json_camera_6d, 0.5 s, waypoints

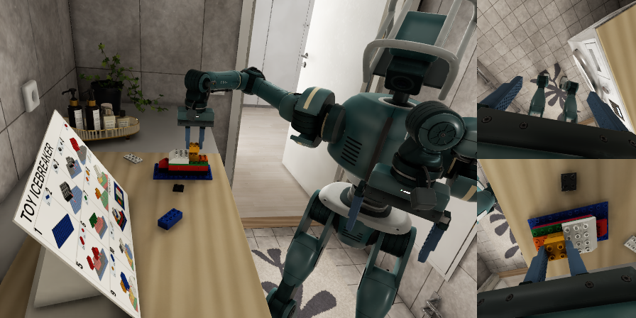R -144 -46 1029, -11 88 45, -98 -1 -21, 30. L 256 136 549, -12 88 45, -84 -33 43, 110. Base. Camera 562, 12 -88 -45
{"right": {"position": [-0.144, -0.046, 1.029], "rotation": [0.184, 0.467, -0.865, -0.977, -0.012, -0.214], "gripper": 0.030}, "left": {"position": [0.256, 0.136, 0.549], "rotation": [-0.534, 0.328, -0.779, -0.837, -0.334, 0.433], "gripper": 0.110}, "base": [0.000, 0.000, 0.000]}

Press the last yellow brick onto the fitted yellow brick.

{"right": {"position": [-0.146, -0.039, 1.037], "rotation": [0.180, 0.469, -0.865, -0.977, -0.015, -0.212], "gripper": 0.020}, "left": {"position": [0.256, 0.136, 0.549], "rotation": [-0.534, 0.327, -0.779, -0.837, -0.333, 0.434], "gripper": 0.110}, "base": [0.000, 0.000, 0.000]}
